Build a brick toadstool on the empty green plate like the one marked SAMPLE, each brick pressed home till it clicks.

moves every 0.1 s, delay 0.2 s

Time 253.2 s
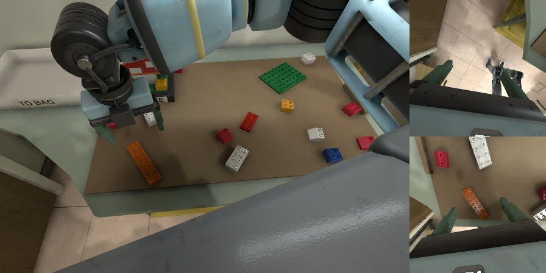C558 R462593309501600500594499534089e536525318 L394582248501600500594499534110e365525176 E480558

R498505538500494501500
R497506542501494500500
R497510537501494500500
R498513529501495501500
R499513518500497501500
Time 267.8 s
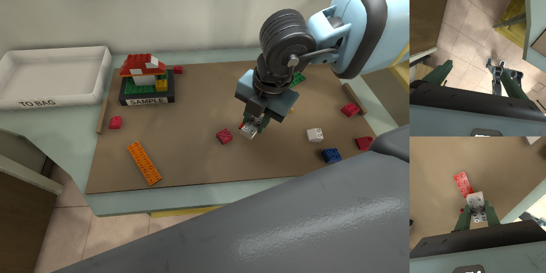C558 R531599320500600500577500436030e606529311 L393583248501600499594499534110e364525177 E480558

R527500546501506499500e506501495
R527500546501506500500e504500497
R527499545500506500500e502502499
R527499545500507500500e497500502
R527502545501506500500
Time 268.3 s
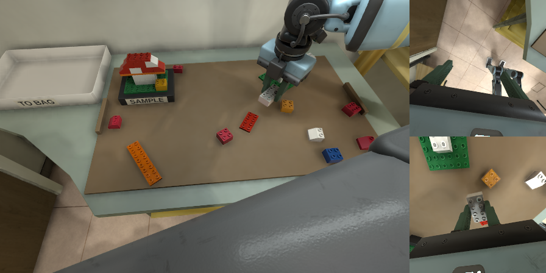C558 R546597344500600500569500428030e612529307 L394582247501600499594499534110e365525176 E480558

R527502545501506500500
R524503540501505500500
R519504534501504500500
R513505524501503499500
R508506515500503499500
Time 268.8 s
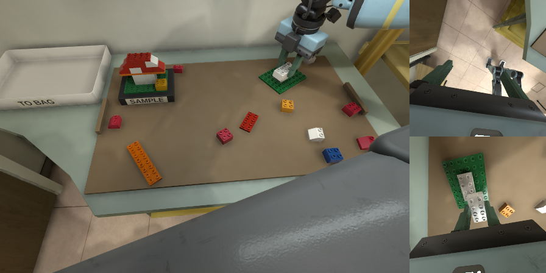C558 R560598368499600500561500421030e609531309 L394582247501600500594499534110e365525176 E480558

R504505507
hold
hold
hold
R500502500
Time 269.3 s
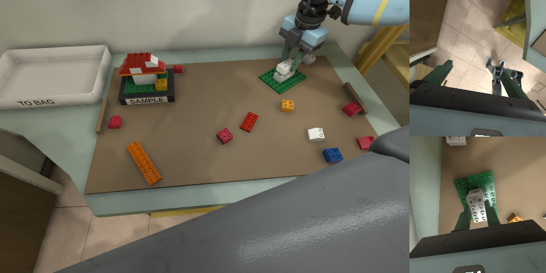C558 R565600375500600500558500418030e605532311 L394582247501600499594499534110e365525176 E480558

R501505500
R501507500
R500506500
R500503501
hold
